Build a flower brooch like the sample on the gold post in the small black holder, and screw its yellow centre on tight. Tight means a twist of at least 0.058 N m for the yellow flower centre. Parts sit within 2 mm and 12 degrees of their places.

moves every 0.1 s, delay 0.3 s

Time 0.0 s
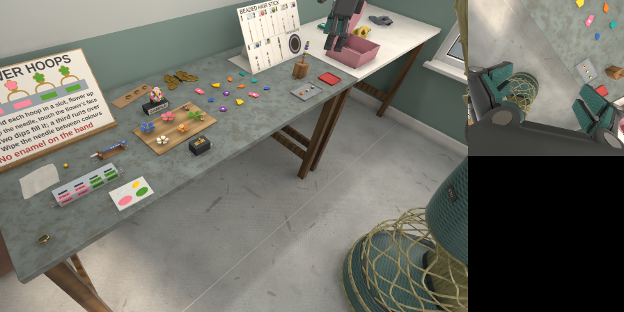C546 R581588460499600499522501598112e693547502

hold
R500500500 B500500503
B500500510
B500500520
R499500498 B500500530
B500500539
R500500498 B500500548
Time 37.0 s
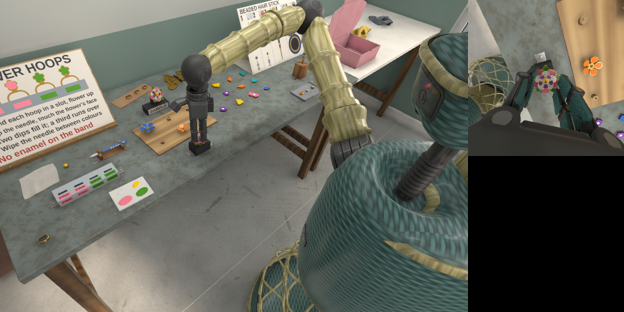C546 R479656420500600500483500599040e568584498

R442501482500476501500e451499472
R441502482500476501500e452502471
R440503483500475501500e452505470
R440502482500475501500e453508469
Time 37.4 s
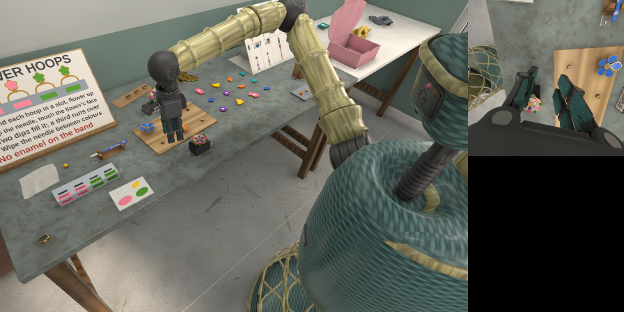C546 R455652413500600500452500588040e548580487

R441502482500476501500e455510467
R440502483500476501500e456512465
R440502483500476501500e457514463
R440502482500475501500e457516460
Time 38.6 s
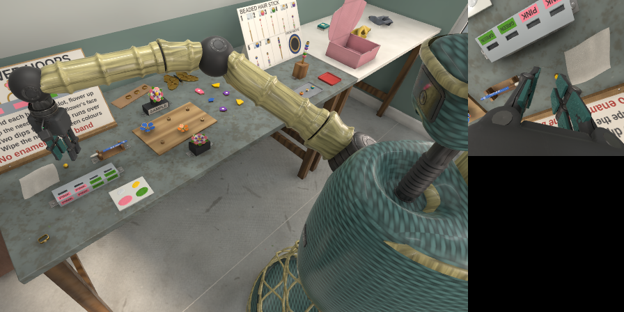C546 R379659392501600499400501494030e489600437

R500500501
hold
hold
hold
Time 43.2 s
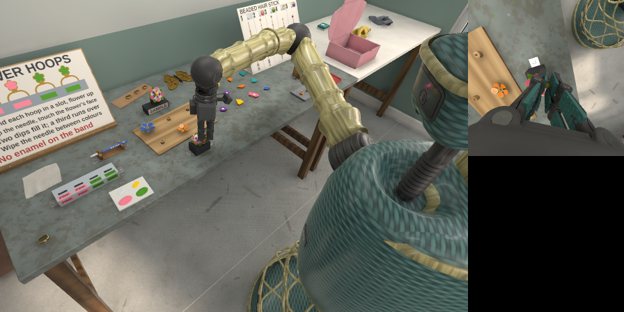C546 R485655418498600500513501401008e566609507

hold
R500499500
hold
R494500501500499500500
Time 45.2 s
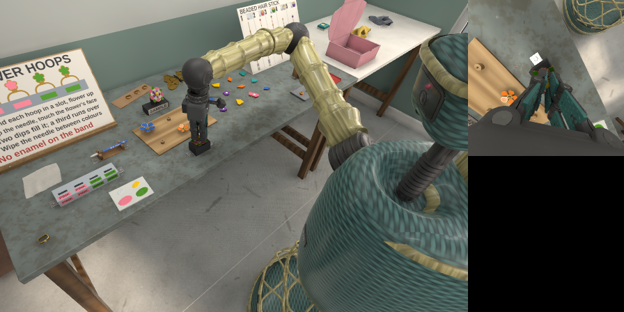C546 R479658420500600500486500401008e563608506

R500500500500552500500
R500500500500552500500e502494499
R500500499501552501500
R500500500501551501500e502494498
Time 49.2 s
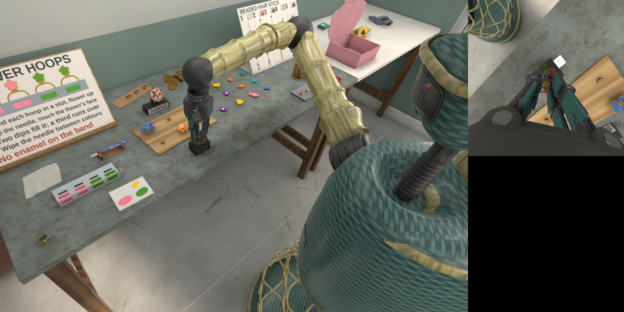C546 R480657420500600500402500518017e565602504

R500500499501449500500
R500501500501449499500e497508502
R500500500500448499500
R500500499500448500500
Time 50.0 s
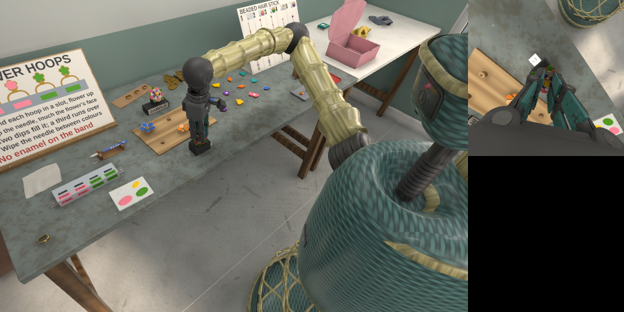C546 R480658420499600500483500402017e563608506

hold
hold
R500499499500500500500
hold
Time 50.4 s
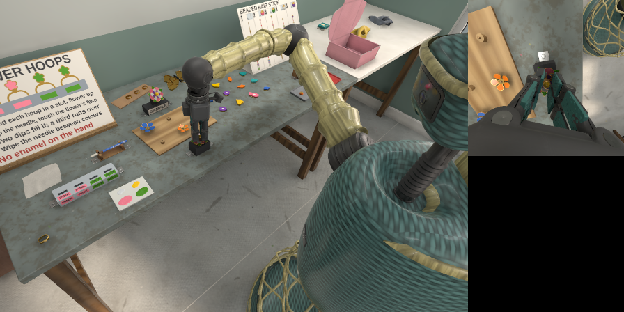C546 R479658421500600500527500404017e562609506

R500500499500500500491
hold
R501500500
hold
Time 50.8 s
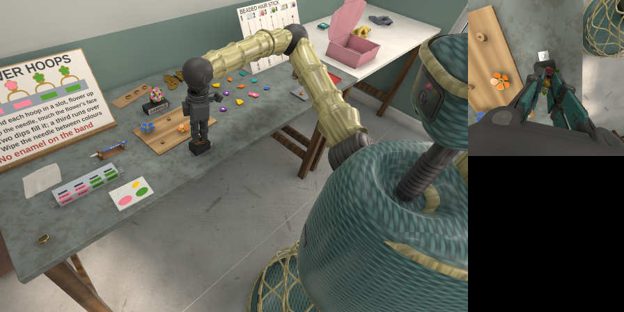C546 R479658420500600500527500404017e562609506

R500499500500509500500
R500499500500524500500e500500500
R500500499500537500500
R500500499500546500500
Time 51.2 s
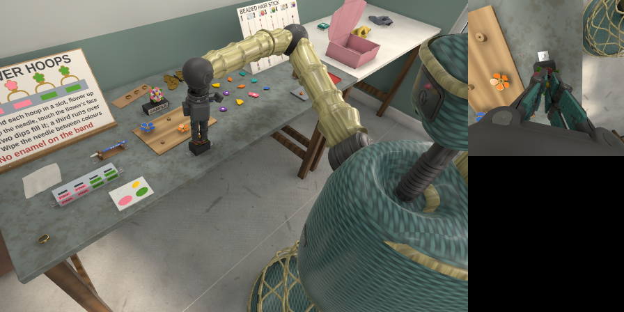C546 R479658420500600500525500403008e563609506

R500499500500550500500e501496499
R500499500500550501500
R500500500501550501500
R500500499501550500500e501492498
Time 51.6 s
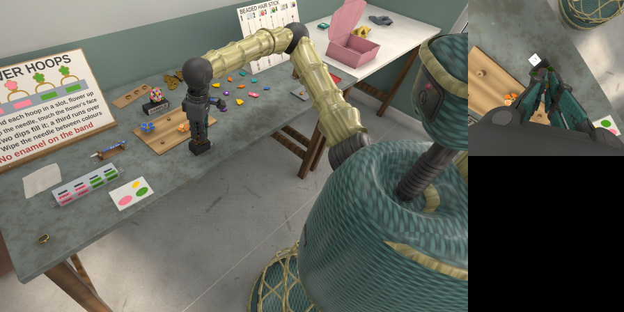C546 R479658420500600500466500406008e563608506

R500500499500551500500
R500500500500551500500e502494499
R500499500500551501500
R500500499501551501500e502494499
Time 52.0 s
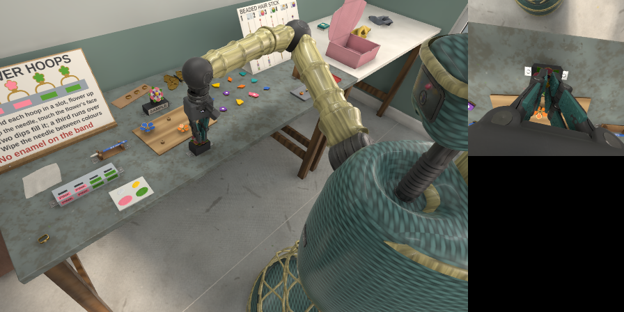C546 R479658420500600500410500456008e564605505

R500499499501551500500
R500499500500550500500
R500499500500551501500e503494499
R500499500500551501500
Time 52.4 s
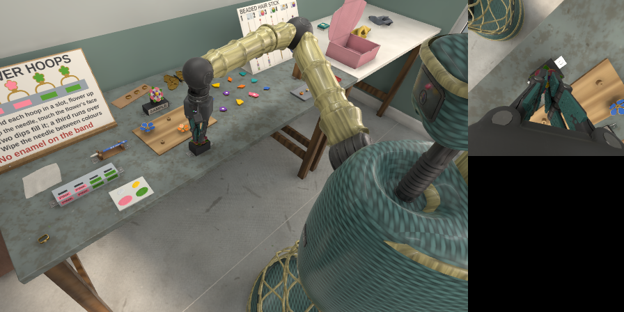C546 R480658420500600500405500532008e565602505

R500500500500551500500
R500500499500551500500e502492497
R500500499501551500500
R500500500501551500500e502492498
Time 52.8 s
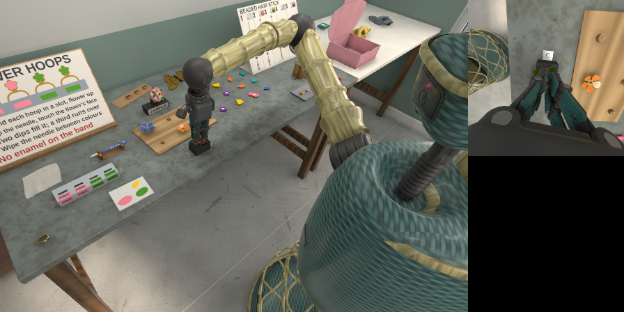C546 R479658420500600500456500590008e566599504

R500499500500551501500
R500499500500551501500e503491497
R500499500500550500500
R500500499500550500500e502490496
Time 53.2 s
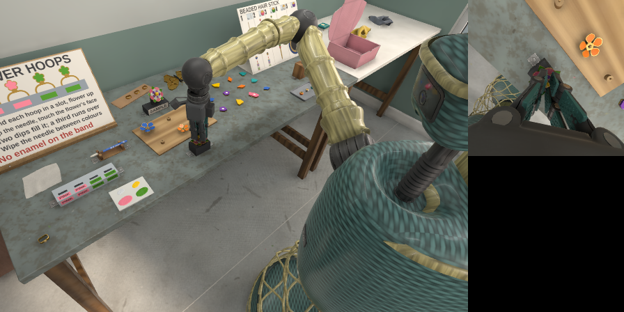C546 R479658420500600500532500595008e566595502

R500500499501551501500
R500500500501551501500e503489496
R500499500500551501500
R500499500500548500500e503489495
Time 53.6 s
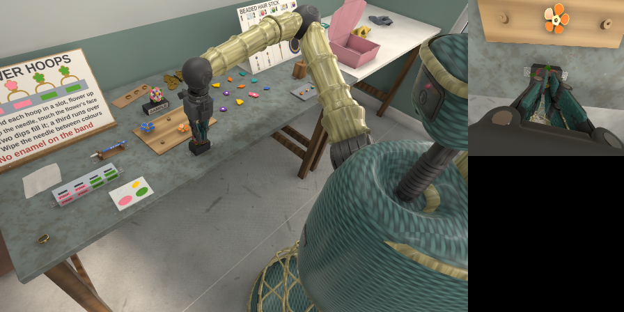C546 R479658420500600500589500545008e568591501

R500499500500543500500
R500500500500533501509e503492496
R500500500500517501500
hold
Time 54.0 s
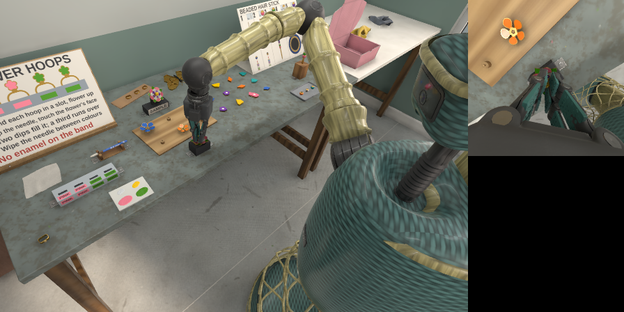C546 R479658420500600500596500472008e569585498

R500499499
R501499499501494500500
R501499499501479500500e498506503
R500499499500465499500
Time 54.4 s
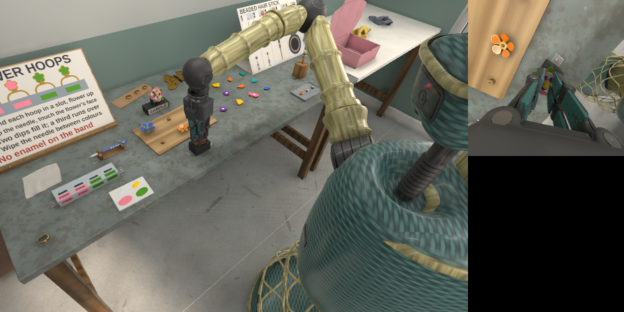C546 R479658420500600500587500451017e570583498

R499499500500456499500e497512506
R500499499500451499500
R500499499500449499500e497512505
R500500499500449500500
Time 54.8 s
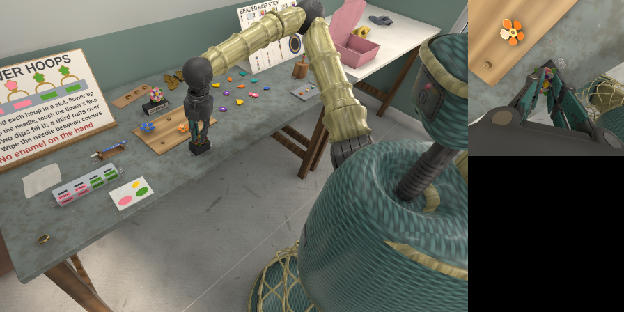C546 R479658420500600500599500487017e569585498

R500500500500450500500e498512505
R500499500500450499500
R500500499500449499500e496511504
R500500499500450499500
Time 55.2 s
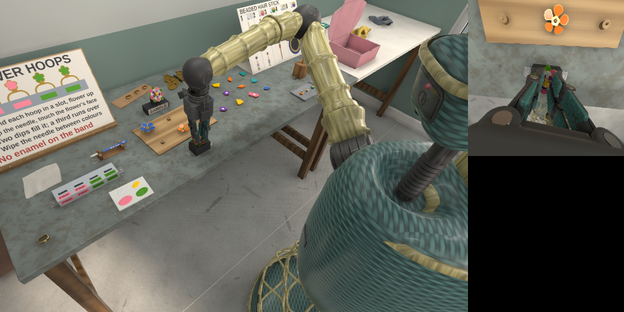C546 R479658420500600500579500561017e568590500

R500500500500450500500
R500500500500449500500e499510504
R500500499500449499500
R500500499500449499500e497510503
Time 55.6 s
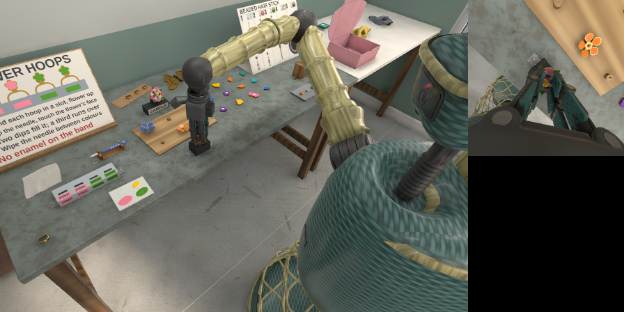C546 R479657420500600500514500599017e566595502

R500499499500449500500
R500500500500449500500
R500500500500450499500e498508503
R500500499500449499500
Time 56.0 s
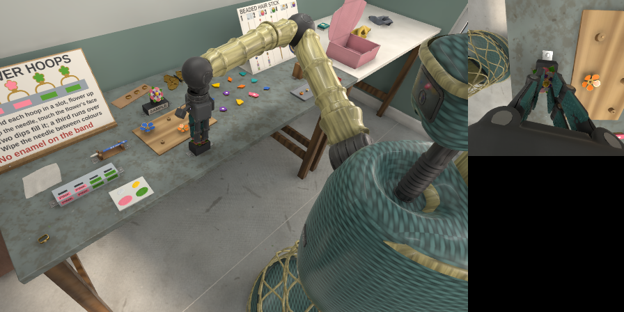C546 R479657420500600500440500580017e565599503

R500500500500449500500
R500499500500449500500e498509503
R500500499500449499500
R500501499500450499500
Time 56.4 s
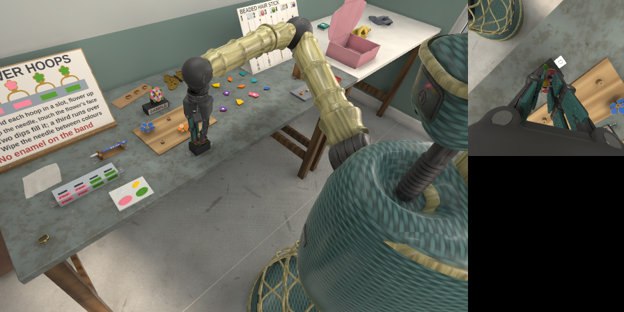C546 R479658420500600500401500515017e564602504

R500499499500449500500e499508502
R501499500500449500500
R500501500500449500500
R500500499500449500500e498507502
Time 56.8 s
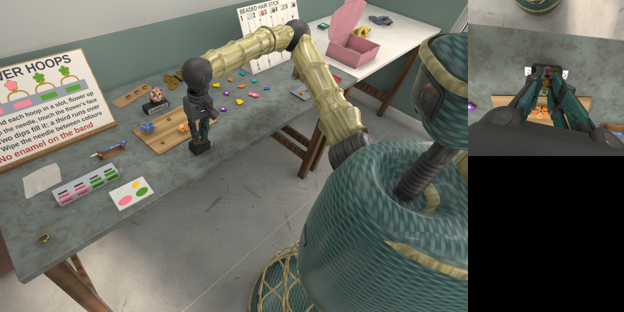C546 R479658420500600500419500441017e563605505

R500500499500450499500
R500501500500456499500
R500501500500465500500
R500500499500480500500
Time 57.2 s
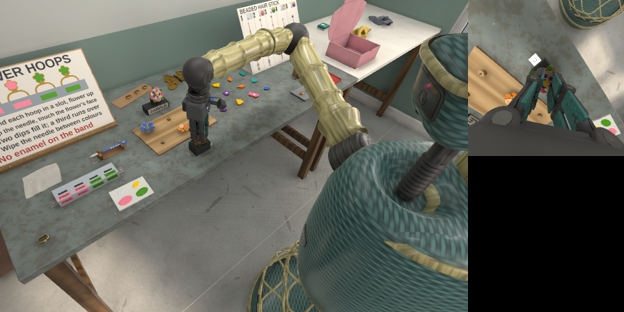C546 R480658420500600500485500401017e563608506

hold
R500500500
hold
R500499500500500500491
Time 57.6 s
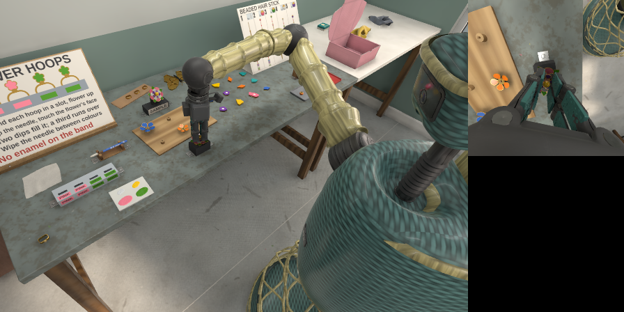C546 R479658420500600500527500404017e562609506

R500499499
hold
hold
R500500500500504500500
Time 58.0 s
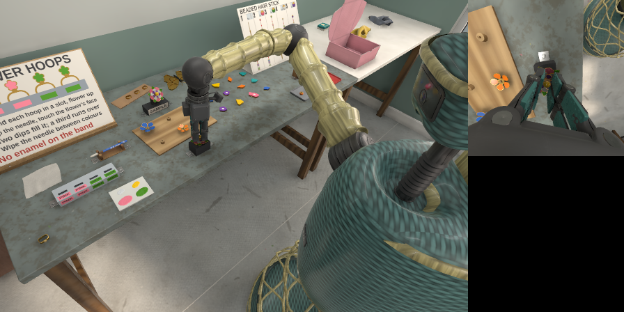C546 R479658421500600500527500404011e562609506

R500500499500518500500e499502500
R500500499500532500500
R500500500500543500500
R500500500500548501500e503495499
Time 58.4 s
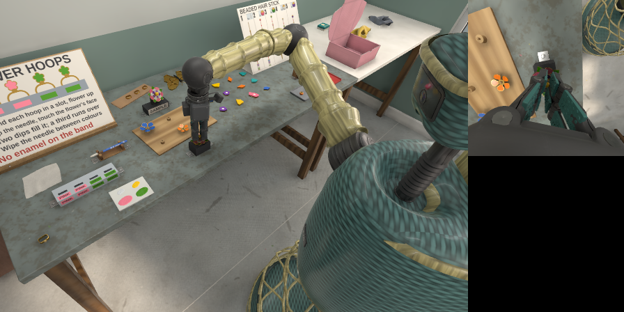C546 R479658421500600500521500402008e562609506

R500500499500550501500
R500500500500551500500e501495499
R500500500500551500500
R500500499501550501500
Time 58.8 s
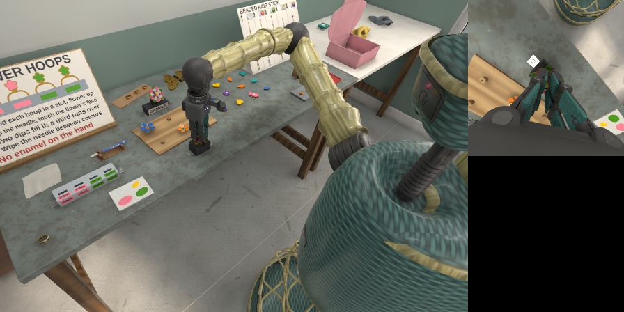C546 R479658420500600500456500410008e563608506

R500500499501550501500e501494498
R500499500500551500500
R500499500500551500500
R500500499500551501500e502494499
